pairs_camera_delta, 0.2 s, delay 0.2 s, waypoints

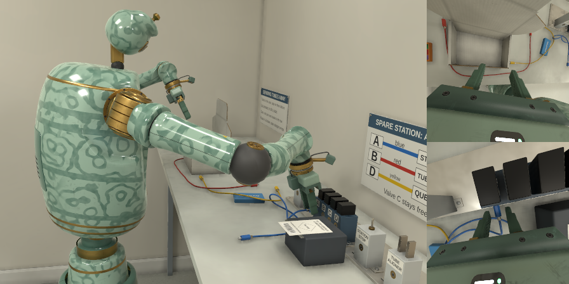R 286 192 1163, 27 92 28, 22 23 -95, 33. L -108 -109 1655, 43 90 2, 8 -1 -100, 54. Base. Camera 506, 3 -97 -23

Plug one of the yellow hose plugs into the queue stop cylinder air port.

R: position x=-41 y=-42 z=+18 rotation rx=+0.5 ry=-12.5 rz=-3.3 | L: position x=+0 y=-1 z=+0 rotation rx=-0.4 ry=+0.2 rz=+0.0 | base forward=+0 left=+0 turn_left=+0.0
